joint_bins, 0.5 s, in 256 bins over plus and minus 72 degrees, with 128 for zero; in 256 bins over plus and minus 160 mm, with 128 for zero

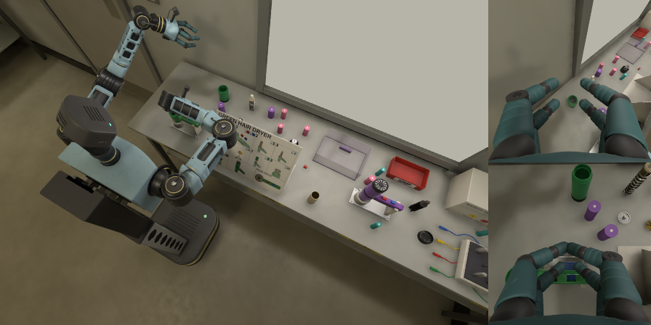R joints 86 11 -92 99 -125 87 0, 502 43 966, 52 0 -85, 0 -100 0, 0, tips 19 -7 126, 19 2 123, -19 14 130, -19 -14 130. L joints 81 18 -34 67 -115 81 -102, 681 85 1229, 56 -57 -60, -71 -71 0, 30, tips 19 23 131, 19 -23 131, -19 -23 131, -19 23 131. Torso joints 700. Base. Camera -41 -573 1997, 35 21 -91, 47 -88 -2

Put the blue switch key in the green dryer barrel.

128 128 128 128 128 128 128 35 128 115 135 128 146 138 128 147 141 128 109 141 128 128 128 128 128 128 128 68 128 128 128 128 128 128 128 128 128 128 128 128 128 128 128 128
